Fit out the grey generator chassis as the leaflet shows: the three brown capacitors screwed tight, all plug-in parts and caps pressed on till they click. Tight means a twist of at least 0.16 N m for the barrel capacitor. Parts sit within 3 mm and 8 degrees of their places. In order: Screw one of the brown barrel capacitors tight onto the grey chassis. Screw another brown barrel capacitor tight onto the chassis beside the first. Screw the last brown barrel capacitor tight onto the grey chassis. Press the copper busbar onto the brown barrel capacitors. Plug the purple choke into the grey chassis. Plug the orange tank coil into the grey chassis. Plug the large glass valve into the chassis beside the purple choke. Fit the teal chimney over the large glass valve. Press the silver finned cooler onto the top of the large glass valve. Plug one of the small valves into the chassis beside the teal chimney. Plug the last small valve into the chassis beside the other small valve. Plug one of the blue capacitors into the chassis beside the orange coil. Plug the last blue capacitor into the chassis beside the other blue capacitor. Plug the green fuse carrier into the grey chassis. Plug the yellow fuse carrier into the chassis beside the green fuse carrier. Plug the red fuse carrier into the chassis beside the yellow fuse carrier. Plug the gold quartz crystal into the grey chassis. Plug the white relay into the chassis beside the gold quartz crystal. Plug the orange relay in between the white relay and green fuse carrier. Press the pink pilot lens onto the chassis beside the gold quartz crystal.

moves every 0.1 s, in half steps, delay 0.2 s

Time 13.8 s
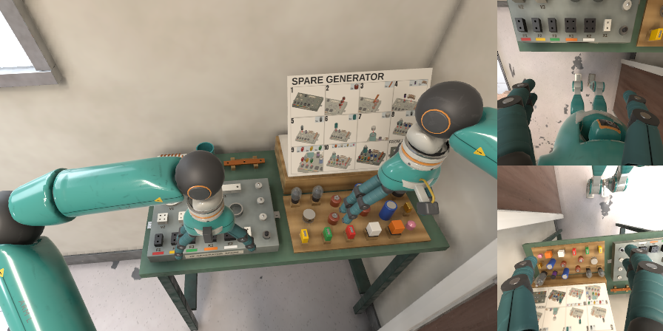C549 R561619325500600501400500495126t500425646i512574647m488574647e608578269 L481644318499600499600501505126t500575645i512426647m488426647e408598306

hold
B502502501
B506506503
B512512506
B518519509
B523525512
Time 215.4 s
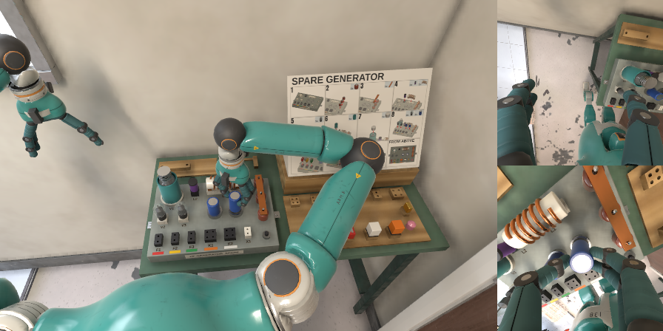C549 R488671370499600500590501457026t500479645i512521646m488522647e561624362 L386628377500600499598500519126t500575645i512426647m488426647e348598320

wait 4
R500502500500500498500
R498506502500500496500
R498510502
R500510500500500498500
R500510500
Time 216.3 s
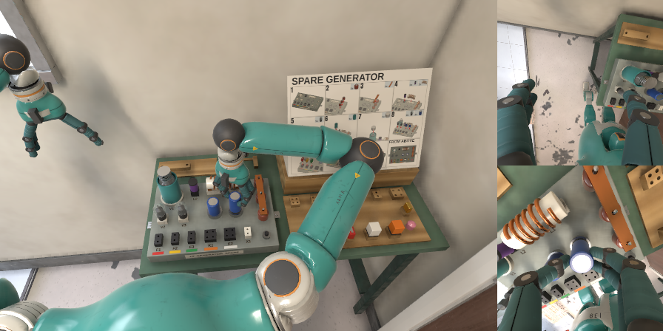C549 R487672370500600500590500457026t500479645i512521646m488522647e560624363 L386628377500600499598500519126t500575645i512426647m488426647e348598320

R500510500
R500512500
R500512500
R500512500
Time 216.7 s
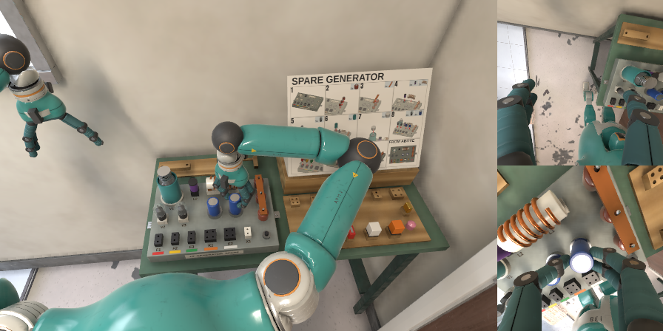C549 R487675370501600500591499458026t500479645i512521646m488522647e560625363 L386628377500600499598500519126t500575645i512426647m488426647e348598320

R500510500
R498510500
R500512500
R500514500
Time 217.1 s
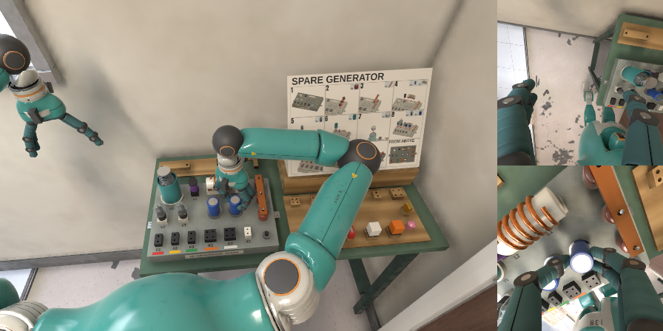C549 R487677370501600500590499457026t500479645i512522646m488522647e560626363 L386628377500600499598500519126t500575645i512426647m488426647e348598320

R500500500t500520492i500483494m500482494
hold
hold
hold
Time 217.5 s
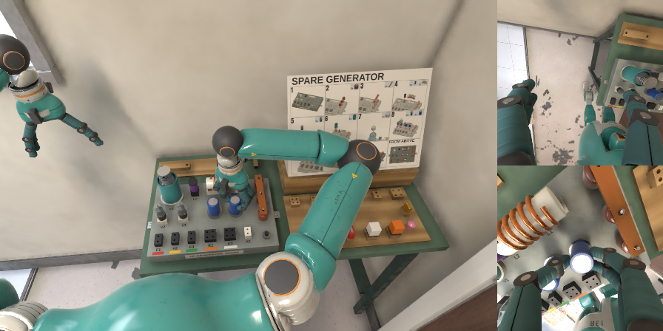C549 R487677370501600500590499457026t500479644i512521646m488522646e560626363 L386628377500600499598500519126t500575645i512426647m488426647e348598320

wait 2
R500500500t500512496i500490497m500490497
R500498500t500501500i500499500m500499500
Rt500499500i500501500m500501500
R500496500t500498500i500503500m500503500
R500482500t500497500i500503500m500503500
R500468500
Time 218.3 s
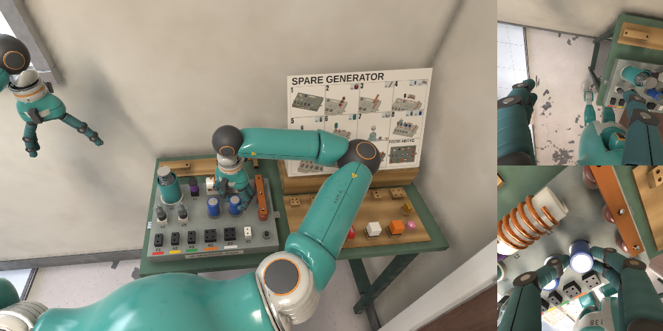C549 R487676370501600500590499457029t500477645i512523647m488523647e560626363 L386628377500600499598500519126t500575645i512426647m488426647e348598320

R504454498500498500500m500502500
R514446496500496500500t500498500i500501500
R542458488500490500500i500501500
R574480480500484500500i500501500
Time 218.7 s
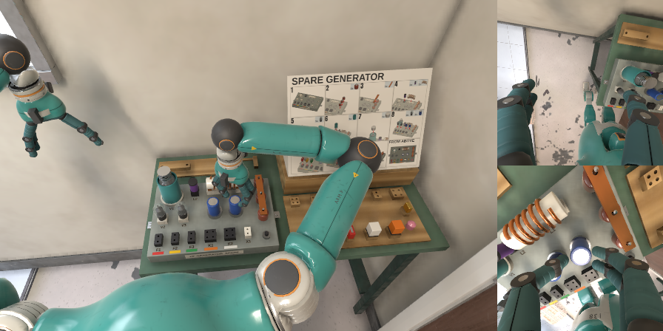C549 R488670370501600500591499458034t500474645i512525647m488526647e560624363 L386628377500600499598500519126t500575645i512426647m488426647e348598320

R598498474500478500500t500499500i500501500
R608510470500476500500
R610520468498474500500
R610524470498474500500
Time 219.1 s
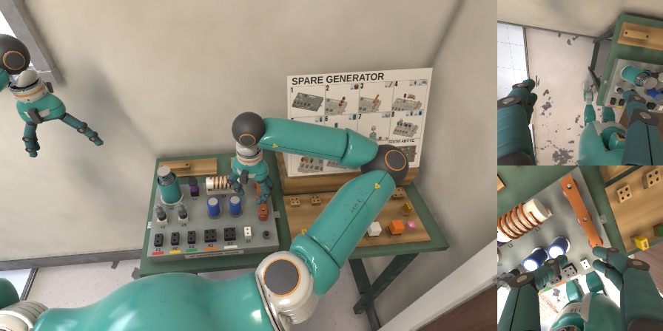C549 R502665366501600501595500469037t500473645i512526647m488526647e573621351 L386628378500600499598500519126t500575645i512426647m488426647e348598320

R606528472500476500500
R600530472500476500500e536470358
R590528474500478500500e518480380
R580524478500480500500
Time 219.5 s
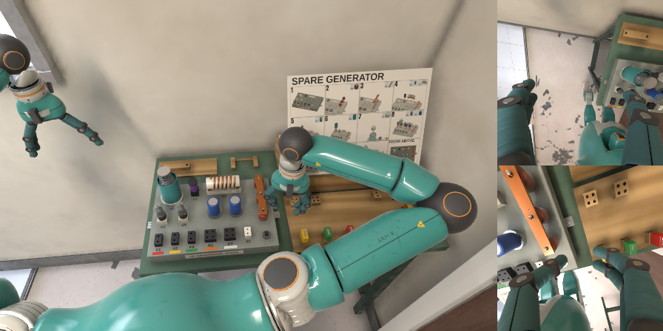C549 R529671359500600501599500489037t500472645i512527647m488526647e591614313 L386628377500600499598500519126t500575645i512426647m488426647e348598320

R570524482500484500500
R560524484500486500500
R546524488500490500500
R534524490500492500500
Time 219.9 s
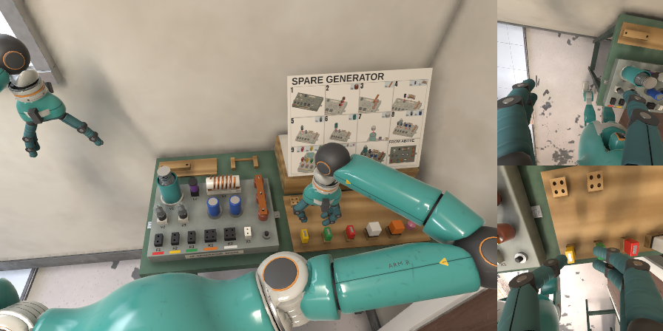C549 R544676355500600501600500502037t500472645i512527647m488526647e591612297 L386628377500600499598500519126t500575645i512426647m488426647e348598320

R524522494500494500500
R516516496500496500500
R510508498
hold
